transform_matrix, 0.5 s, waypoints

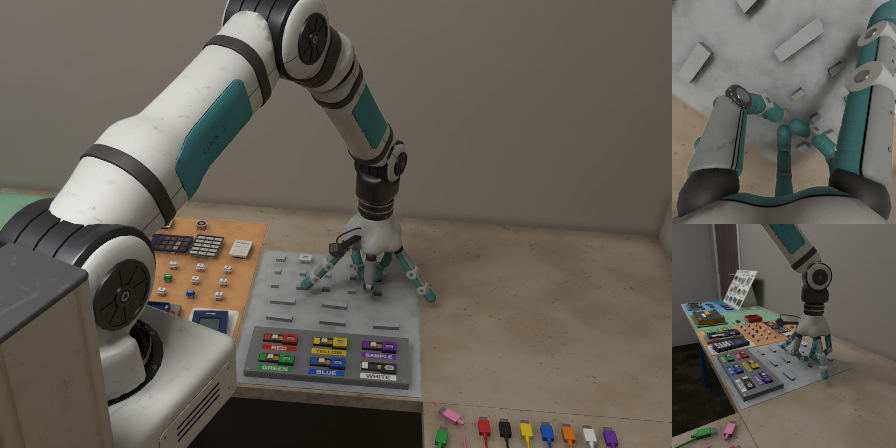R 675 -54 14, 0 0 -100, 94 35 0, 14, tips 0 -15 133, 109 -35 133, 8 12 133, -9 12 132, -108 -35 134. Base. Camera -356 -451 822, 77 35 -53, 44 -90 4
matrix: -0.352 0.936 -0.004 0.675 0.936 0.352 0.001 -0.054 0.003 -0.003 -1.000 0.014; gripper: 0.014; thumb: 0.000 -0.015 0.133; index: 0.109 -0.035 0.133; middle: 0.008 0.012 0.133; ring: -0.009 0.012 0.132; little: -0.108 -0.035 0.134
base: 0.000 0.000 0.000

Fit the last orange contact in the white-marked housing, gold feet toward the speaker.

matrix: -0.351 0.937 -0.001 0.675 0.937 0.351 0.002 -0.054 0.003 0.000 -1.000 0.002; thumb: 0.000 -0.014 0.133; index: 0.113 -0.037 0.128; middle: 0.008 0.011 0.133; little: -0.112 -0.036 0.130
